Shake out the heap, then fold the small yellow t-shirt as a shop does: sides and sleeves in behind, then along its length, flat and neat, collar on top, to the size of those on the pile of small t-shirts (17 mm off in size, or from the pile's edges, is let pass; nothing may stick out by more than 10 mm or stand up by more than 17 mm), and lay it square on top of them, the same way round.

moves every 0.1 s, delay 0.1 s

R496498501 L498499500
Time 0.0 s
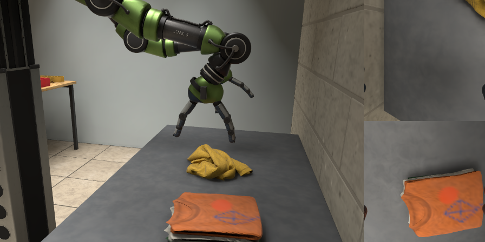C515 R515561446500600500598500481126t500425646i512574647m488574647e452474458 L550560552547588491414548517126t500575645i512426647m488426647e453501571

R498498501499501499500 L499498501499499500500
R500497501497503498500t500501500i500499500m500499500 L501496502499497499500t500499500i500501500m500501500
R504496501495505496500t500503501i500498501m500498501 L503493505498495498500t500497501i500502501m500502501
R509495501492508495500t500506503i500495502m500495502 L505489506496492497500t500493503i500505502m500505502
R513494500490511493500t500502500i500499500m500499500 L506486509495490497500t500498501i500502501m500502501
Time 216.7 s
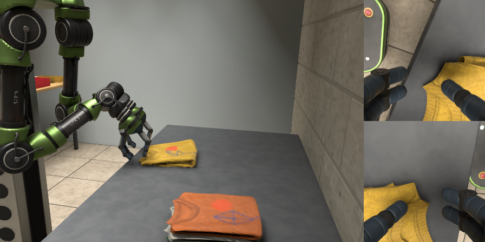C515 R457605523518598504402517510035t500473645i512526646m488526646e369587471 L455605557518598496598483509036t500527645i512474646m488474646e364585605

R512475501499499493500t500502500i500498500m500498500 L512475500502501493500t500498500i500502500m500502500
R519479501499498492500t500502500 L520478500501501492500
R526481501499498492500t500506498i500496499m500496499 L528480501502501491500t500495499i500504499m500504499
R533484501499498491500t500500501i500500501m500501500 L536483502502501491500t500499500i500501500m500501500
R538486501498498491500t500503500i500497500m500497500 L541485502502501491500t500498500i500502500m500502500
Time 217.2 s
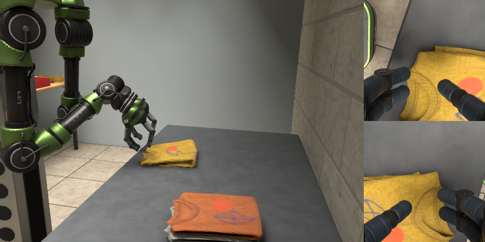C515 R464596523527596503404526508026t500479644i512522646m488522646e372587474 L462596557527596498596473508029t500523645i512477646m488477646e367586602

R541489501498498491500t500500501i500498501m500499501 L543489502501502491500t500499501i500502501m500502501
R542492501498498491500t500504500i500495500m500497500 L544491503501502491500t500497501i500504501m500504501
R541495501499498491500t500504500i500495500m500496500 L543494502501501491500t500496500i500504500m500505500
R539497501499498491500t500504500i500495500m500496500 L541497502501501491500t500495500i500505500m500506500
R538499501499498491500t500504500i500496500m500496500 L540499501502501491500t500495500i500505500m500505500
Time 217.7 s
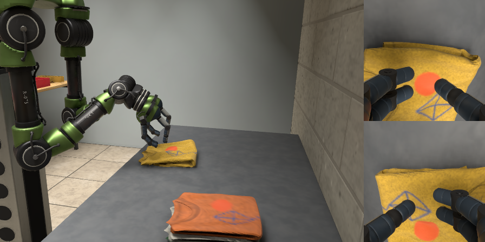C515 R480592523537593501407537505019t500482645i512518646m488519646e379588480 L479592558538593499593463505021t500519645i512481647m488482647e375588596

R538500501499498492500t500504500i500495500m500496500 L539500501502501492500t500497499i500502499m500502499
R538501501499498492500m500496500 L539501501502501492500t500497500i500503500m500504500
R539502501499498492500t500504500i500496500m500496500 L539502501501501492500t500498499m500502499
R539503500499498492500m500496500 L540503501501501492500t500496499i500504499m500504499
R539504500499499492500t500504500i500495500m500496500 L539504500501501492500t500496500i500505500m500505500
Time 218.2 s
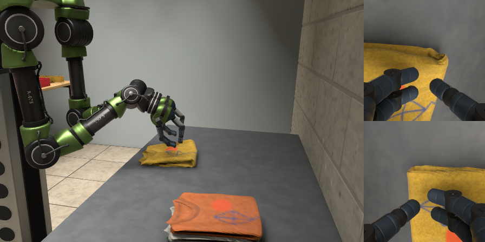C515 R496593524547588501412547501008t500487645i512512647m488514646e385588484 L495593558547588500588453503011t500514645i512485647m488487646e382588592

R537506500499499493500t500504500i500495500m500496500 L537505500501501492500t500497501m500503501
R534506500499499493500t500504500i500495500m500496500 L533506500501501493500t500497501i500504501m500503501
R527506500499499494500t500504500i500496500m500496500 L526506500501501494500t500496500i500505500m500505500
R520505500t500504500i500497500m500496500 L519505500t500495500i500505500m500506500
R512503500500499497500m500496500 L511503500t500499499i500502499m500502499
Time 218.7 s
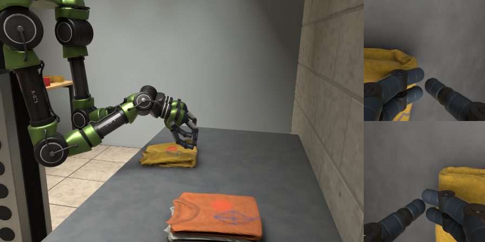C515 R510595524554584501416554500000t500493645i512505647m488508646e391587487 L509595558554584501584445501000t500509645i512492647m488493647e389588589

Rt500503499i500496499m500498499 Lt500496498i500504498m500503498
Rt500508496i500492496m500494497 L502500500t500493497i500506498m500506498
Rt500512494i500489495m500491496 Lt500492497i500506498m500506498
Rt500506497i500494497m500496498 Lt500496499i500503499m500503499
Rt500501500i500498499m500500501 Lt500499500i500501500m500501500
hold
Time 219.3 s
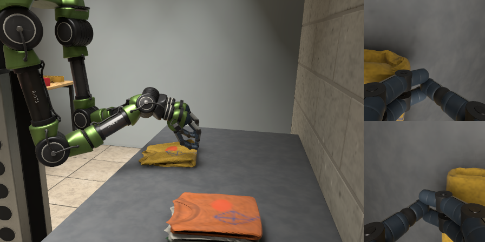C515 R512596524556583501417556499000t500496645i512503646m488505646e393587487 L511596558556583501583444501000t500505644i512496646m488496646e390588588

R499501500t500501500 L499501500t500499500i500501500
R499503499i500498499m500499499 L499503500
R499506499m500499499 L499506501
R500509498 L499509501t500498499
R500512498 L500512501m500502499
R500514498 L500514501
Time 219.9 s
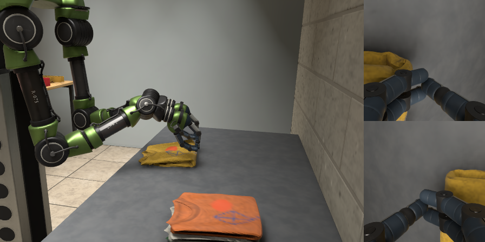C515 R512598523556583501417556499000t500495645i512504646m488505646e392587487 L511598558555583501583445501000t500505645i512496646m488496646e390588589

R500516498 L500515501
R500516498 L500516501
R501516499 L501516500t500495498i500504498m500504498
R501515499 L501516500t500493497i500506498m500506498
R501514500 L501514500
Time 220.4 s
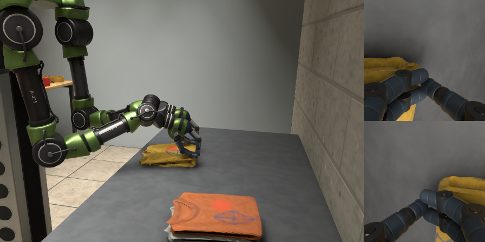C515 R512604523556583501417556499000t500495645i512504646m488505646e391587486 L512604559555583501583445501000t500504644i512496646m488496646e388588589

R501513500t500506497i500493498m500495498 L501513500i500505498m500505498
R501511500t500511494i500489495m500492496 L500511500m500506497
R500508500t500512494i500489495m500491496 L500508500i500505497
R500505500
Li500505498
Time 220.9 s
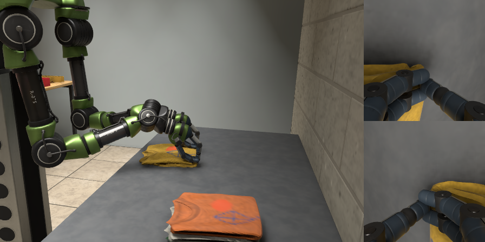C515 R513609523556583501417556499000t500497644i512502646m488503645e390588486 L512609559555583501583445501000t500504644i512497646m488497646e388588589

Lm500505498
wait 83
R499501500 L499502500
R499503500 L499504500
R499505500 L499505500
R499505500 L500505500
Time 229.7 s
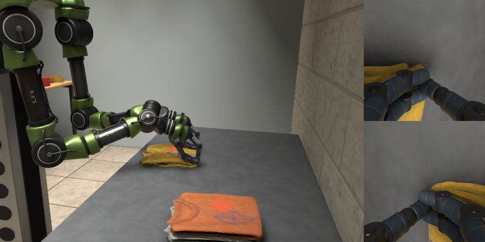C515 R513609523556583501417556499000t500497644i512502646m488503645e390588486 L512609559556583501583444501000t500504644i512497646m488497646e388588589

R499504500
R499503500 L499503500
Lt500493497
hold
hold
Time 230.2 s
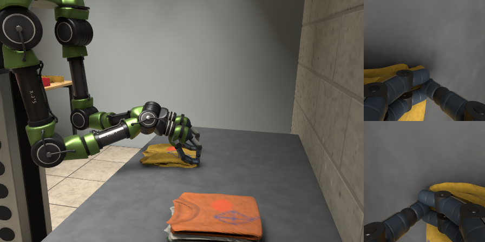C515 R513611523556583501417556499000t500497644i512502646m488503645e390588486 L512611559556583501583444501000t500504644i512497646m488498646e387588590

hold
R500501499
hold
hold
hold
hold
hold
hold
R499501500
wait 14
R499497499 L500497500
R499493499 L499493500
R499487500 L499487500
R499482500 L498482499
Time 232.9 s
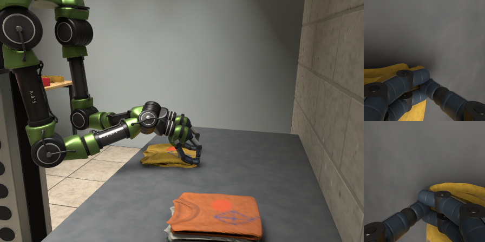C515 R513610523556583501417556499000t500497644i512502646m488503645e390588486 L512610559555583501583445501000t500504644i512497646m488498646e388588590

R497478500 L498478499
R496477500 L496477500
R493478500 L493479500
R490480500 L489481500
R484483500 L484483500
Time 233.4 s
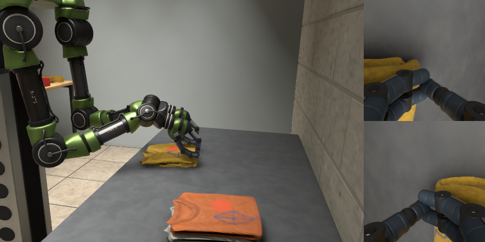C515 R512603523556583501417556499000t500497644i512502646m488503645e391588486 L512603559556583501583444501000t500504644i512497646m488497646e388588589

R479486499t500506497i500495497m500496498 L479485500
R475488499t500500499i500500499m500501500 L475488500t500497499i500502499m500502499
R474491499t500499500i500501500m500502501 L474491499t500499500i500501500m500501500
R477494500i500499500m500501500 L477494499t500499500i500501500
R481497500i500499500 L482496500
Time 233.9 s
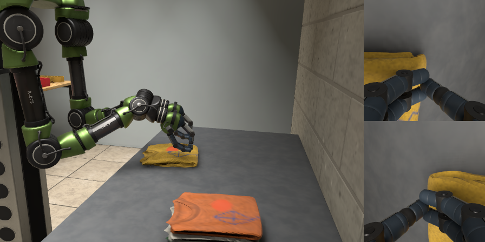C515 R505597523556583501417556499000t500496644i512503646m488504646e386588484 L504598559556583501583444501000t500504645i512496646m488497646e383588591

R488498500 L488498500m500501499
Rm500499500 Li500501499
hold
hold
Li500502499m500502499
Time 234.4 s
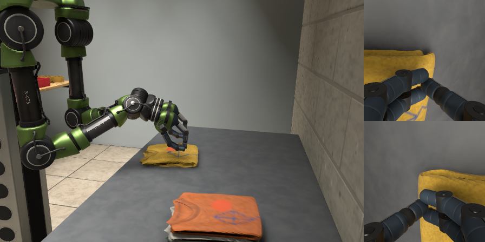C515 R500597523556583501417556499000t500496644i512504646m488505646e383588482 L500597559556583501583444501000t500505645i512496646m488496646e380588593

hold
hold
hold
hold
hold
hold
hold
hold
hold
hold
hold
hold
hold
hold
hold
hold
hold
hold
hold
hold
Rt500501500
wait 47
R498501501 L499501499
R497503501 L498503498
R496506502 L498506497
R495509503 L497509496
R495512504 L497512496
R495514504 L496514496
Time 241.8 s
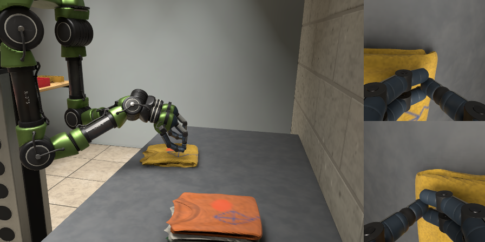C515 R499598523556583501417556499000t500496644i512504646m488505646e382588482 L499598558556583501583444501000t500505645i512496646m488496646e379588593

R495515504 L497516496
R496516503 L497516496
R497517503 L498517496
R498516502 L498516497
R498516502 L499516498t500497499i500503499m500503499
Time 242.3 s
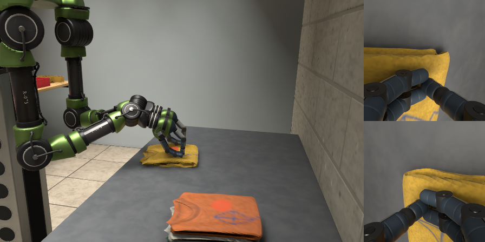C515 R498604525556583501417556499000t500496644i512504646m488505646e380588481 L498604556556583501583444501000t500505645i512496646m488496646e378588594

R499514501t500506497i500494497m500496498 L499514498t500495497i500505498m500505498
R499511501t500510494i500490495m500492496 L499511499t500492496i500507497m500507497
R499509500t500512494i500489495m500491496 L499509499
Rt500511495 Lt500493497
Rm500493497
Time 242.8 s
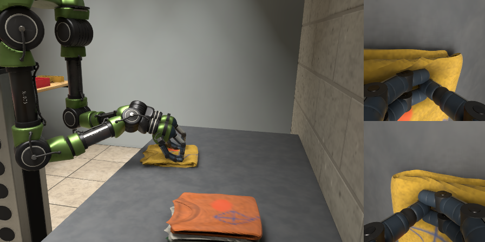C515 R498610525556583501417556499000t500497643i512502646m488503645e379588480 L498610556556583501583444501000t500504644i512497646m488497646e377588594

Rt500510495
R500501500
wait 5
R499497500 L499497500
R499493500 L499494500
R499488500 L498489500
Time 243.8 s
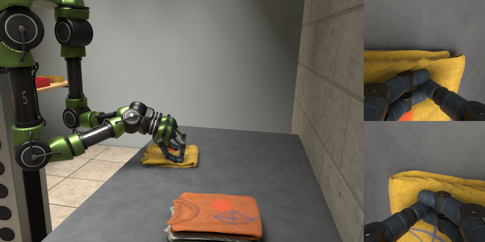C515 R498610525556583501417556499000t500498644i512501646m488503645e379588480 L498610556555583501583444501000t500504644i512497646m488498646e377588594

R498483500 L498484500
R497480501 L498480500
R497479502 L498479501
R495483502 L499481501
R493487503 L500484501
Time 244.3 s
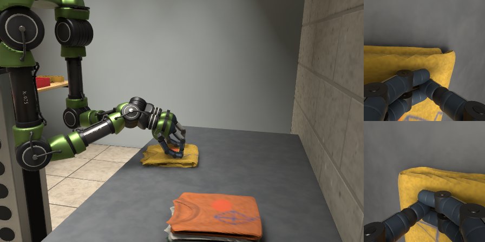C515 R497605525556583501417556499000t500498644i512502646m488503645e380588481 L498605556556583501583444501000t500504644i512497646m488497646e378588594

R488492506 L501487502
R483494508t500509495i500492496 L502488503
R479496510t500503498i500497498m500498499 L503490504t500497499i500502499m500502499
R478498510t500499501i500501500m500502501 L504491505t500499500i500501500m500501500
R480503509 L505491505t500499500i500501500m500501500
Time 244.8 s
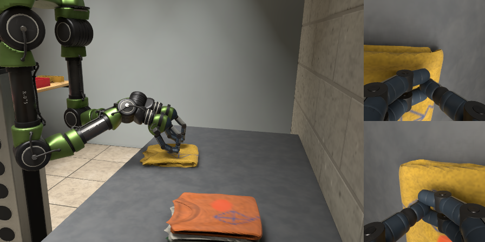C515 R493601528556583501417556499000t500497644i512502646m488503645e379588480 L498600557556583501583444501000t500504645i512497646m488497646e379588593

R484509507m500501500 L505492505t500499500i500501500m500501500
R489514505 L504493505t500500499i500501500m500500499
R492519503t500500499 L504494504t500500499
R496519501 L503495503t500499499i500501499m500501499
R497518500i500498500m500499500 Lt500497500i500502499m500502500
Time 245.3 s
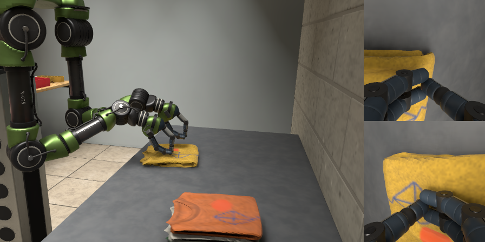C515 R487605530556583501417556499000t500496644i512504646m488505646e375588477 L501597559555583501583445501000t500505645i512496647m488496646e381588592

R499514500t500505498i500494498m500496499 Li500502499
R499511500t500510495i500490495m500492496 L500499501
R499507500t500511495i500490495m500492496 Lt500499500i500501500m500501500
R499504500t500511495 Lt500501500
Ri500491496m500493497 Li500501500
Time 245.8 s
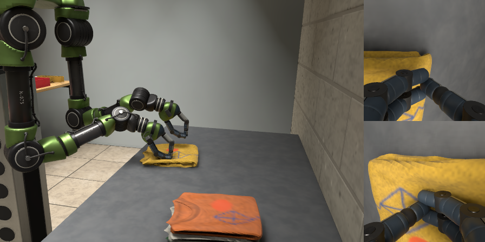C515 R487610530556583501417556499000t500498643i512501646m488503645e375588476 L501596559556583501583444501000t500504645i512496647m488496647e381588592

hold
L499499500t500499499
hold
Li500501499m500501499
hold
Lt500498500
Li500502499
hold
Lt500499500i500501500
hold
hold
Lt500500499m500501500
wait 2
Lt500498500
R500499500t500507497i500493497m500495498 Lm500502499
R500496500500500501500t500509495i500492496m500494497 L500499500500500501500i500501499m500501499
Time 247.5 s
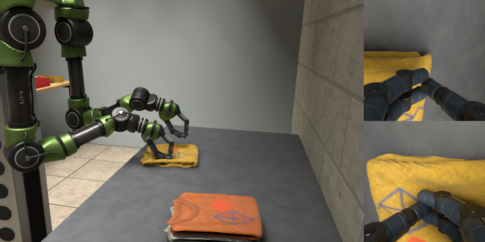C515 R487610530556583501417556499000t500498643i512501646m488503645e375588476 L501596559556583501583444501000t500505645i512496647m488496647e381588592

R500490499500500502500t500508497i500493497m500495498 L500499500500500503500t500499499
R500482499500500503500t500509495i500491496m500493497 L501498500499500505500t500502500i500498500m500498500
R501477498500501504500t500508496i500492496m500494497 L501498500499500507500t500506500i500495500m500495500
R502474498500501506500t500502498i500498498m500499499 L502497500499500510500t500508500i500493500m500493500
R505475497501501509500t500492501i500507500m500506501 L504497499499500512500i500494500m500494500
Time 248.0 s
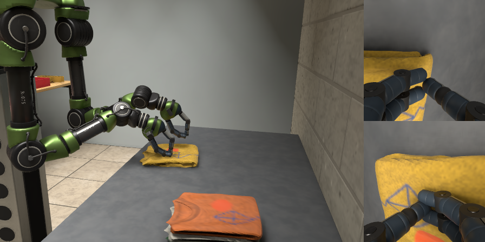C515 R487605530553585501415553499000t500498644i512502646m488503645e376588478 L502596559551586500586449501000t500508645i512493647m488493647e383588591

R510478497501501513500t500488502i500512500m500510501 L505497498499500514500t500506500i500493500m500493500
R515480496501501516500t500490502i500510501m500508501 L507496498499500516500t500506500i500494500m500494500
R520483495501501519500t500490501i500510501m500509501 L509496498499499517500t500506500i500494500m500494500
R524485494501501520500t500493500m500507500 L510496498499499517500t500506500i500494500m500494500
R527487494501501520500t500493500i500507500m500507500 L511497497499500517500
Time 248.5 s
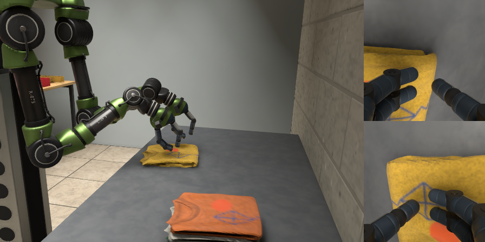C515 R492598529536593501407536502013t500484645i512514647m488514647e387588485 L504595559533594499594467502017t500518645i512484647m488484647e395587587

R528490494501502520500t500494500i500506500m500506500 L511497497499500517500t500505500i500494500m500494500
R528493494501502520500t500495500i500506500m500506500 L512498497499500518500i500496500m500496500
R527497495502502520500t500494500i500506500m500506500 L512500497499499519500t500505500i500495500m500495500
R527502495502502520500 L513504497498499520500
R527506496502501519500t500496500i500504500m500505500 L514507497498499519500t500504500i500496500m500496500
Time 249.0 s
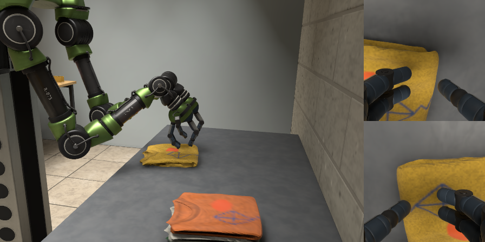C515 R503596526507600503400506504032t500475645i512524647m488524646e412582495 L509596557507600498600493504032t500525645i512476647m488476647e415581581

R525508496501501518500i500503500m500503500 L513509497498500518500m500497500
R522509497501501515500t500498500i500503500m500503500 L511509497499500515500t500503500i500497500m500497500
R517508498501501512500t500498500 L509508498499500512500
R512506498501501508500 L506506499499500509500
R506503499 L503503499
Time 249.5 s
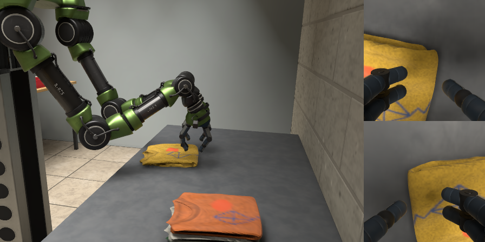C515 R511599525487599505401487506039t500471645i512527647m488528647e425576497 L513599556488599496599513504039t500529645i512473647m488473647e425577579

R502501500500500502500
hold
hold
hold
R500501500 L499501500
R500504500 L499504500
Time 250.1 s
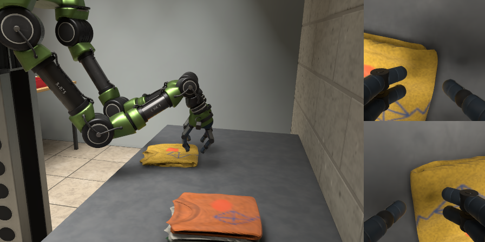C515 R512600525484599505401484506040t500471645i512528647m488528647e427574498 L513600556484599496599516504040t500529645i512472647m488472647e428575579

R499507500 L499507500
R499511500 L499510500
R499514500 L499513500
R499516500 L499516500
R499517499 L499517500
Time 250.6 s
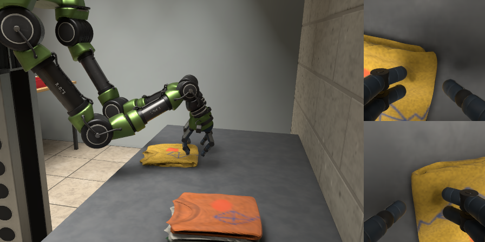C515 R512603525484599505401484506040t500471645i512528647m488528647e427575497 L513603556484599496599516504040t500529645i512472647m488472647e427576579

R499517499 L499518500
R499516499 L499517500
R499514500 L499515500
R499512500 L499512500
R499509500t500503500i500498500m500497500 L499509500t500497500i500502500m500502500
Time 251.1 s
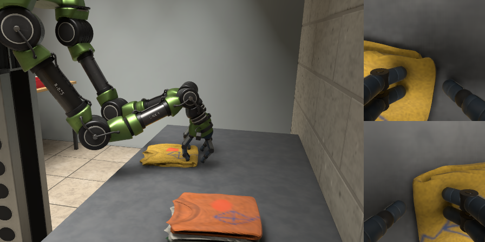C515 R512610525484599505401484506040t500471645i512528647m488528647e425576497 L513610556484599496599516504040t500529645i512472647m488472647e425577580

R498506500i500497499 L498505499t500497499i500503499m500503499
R497502500i500497500m500497500 L497502499t500497500i500503500m500503500
R495501500i500498500 L496501499t500498500i500502500
R495501500t500505499i500496499m500496499 L496500500t500495499i500504499m500504499
R495501500t500509497i500493498m500493498 L495500500t500491497i500508498m500507498
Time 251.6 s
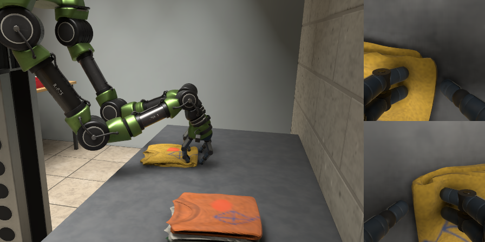C515 R512611525485599505401484506034t500474645i512525646m488525646e424576496 L513611556484599496599516504034t500526645i512475646m488475646e424577580

R495500500t500508498 L495500499t500492498i500507499m500506499
R495500500t500508498i500493499m500493499 L495500499t500492498i500507499m500507499
R495499500t500507498i500493499m500494499 L495500499t500494499i500507499m500506499
R495499500i500494499m500494499 L495499500t500494499i500506499m500506499
R495499500t500505499i500494499m500495499 L495499500t500495499i500506499m500505499
